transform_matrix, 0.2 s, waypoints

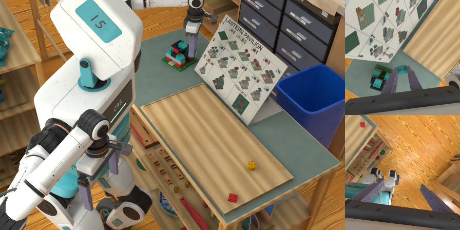R 240 -260 1063, 0 0 -100, 0 -100 0, 128. L 154 626 916, 1 -1 -100, 17 -98 1, 30. Base. Camera 727 -908 2146, -28 65 -70, 91 42 3
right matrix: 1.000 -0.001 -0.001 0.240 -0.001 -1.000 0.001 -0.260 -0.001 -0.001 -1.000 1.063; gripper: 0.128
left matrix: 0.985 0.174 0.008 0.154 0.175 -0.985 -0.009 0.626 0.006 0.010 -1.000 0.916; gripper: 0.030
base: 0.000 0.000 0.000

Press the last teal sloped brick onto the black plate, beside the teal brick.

left matrix: 1.000 0.026 -0.001 0.112 0.026 -1.000 0.001 0.660 -0.001 -0.001 -1.000 0.916; gripper: 0.000
